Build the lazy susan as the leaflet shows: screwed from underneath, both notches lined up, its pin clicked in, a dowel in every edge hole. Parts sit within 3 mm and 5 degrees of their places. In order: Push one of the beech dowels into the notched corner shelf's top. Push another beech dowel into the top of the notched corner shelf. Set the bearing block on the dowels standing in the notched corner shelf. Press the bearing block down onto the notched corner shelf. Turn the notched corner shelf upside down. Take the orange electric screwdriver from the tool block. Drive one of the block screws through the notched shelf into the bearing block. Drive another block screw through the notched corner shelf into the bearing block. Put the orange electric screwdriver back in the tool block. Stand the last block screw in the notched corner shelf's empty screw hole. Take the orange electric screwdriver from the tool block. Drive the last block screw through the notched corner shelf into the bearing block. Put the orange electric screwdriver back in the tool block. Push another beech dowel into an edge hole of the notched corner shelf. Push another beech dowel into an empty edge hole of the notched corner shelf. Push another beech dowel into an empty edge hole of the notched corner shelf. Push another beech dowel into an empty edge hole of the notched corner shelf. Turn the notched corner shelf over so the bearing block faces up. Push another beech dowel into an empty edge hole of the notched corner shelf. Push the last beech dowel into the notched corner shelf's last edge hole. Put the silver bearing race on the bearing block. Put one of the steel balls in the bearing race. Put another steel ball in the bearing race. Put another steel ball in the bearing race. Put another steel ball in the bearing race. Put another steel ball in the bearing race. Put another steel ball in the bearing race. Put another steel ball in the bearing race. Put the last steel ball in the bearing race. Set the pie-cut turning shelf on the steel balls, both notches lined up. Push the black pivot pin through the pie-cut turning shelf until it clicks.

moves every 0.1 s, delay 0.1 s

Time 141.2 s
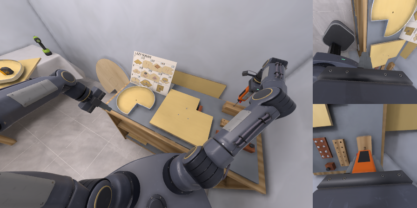C552 R651633372500600501547499588042e603574310 L438615330541591511551467579000e417535249 E486552

R484477498
R468482499
R450491499
R438496497e482464478
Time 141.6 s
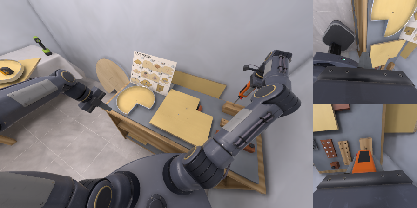C552 R644624373500600501547499588042e599567307 L438615330541591511552467579000e417535249 E486552

R434498497e482469480
R436498498
R434498499
R436498498
